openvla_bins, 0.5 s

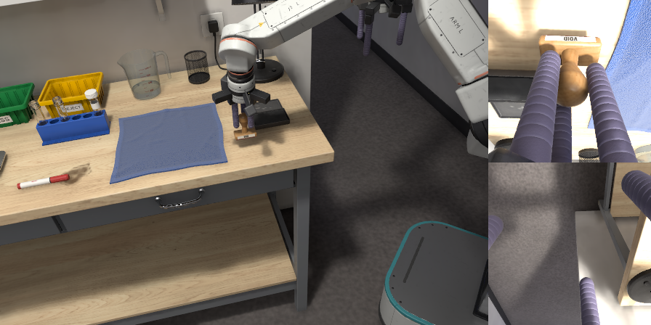R 370 -339 1136, 9 77 64, -56 57 -61, 116. L -1 -113 1110, 5 65 76, -89 37 -26, 29. Camera 1605, -9 -77 -64

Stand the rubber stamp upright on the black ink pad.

128 128 128 128 128 128 255 170 74 178 127 129 127 44
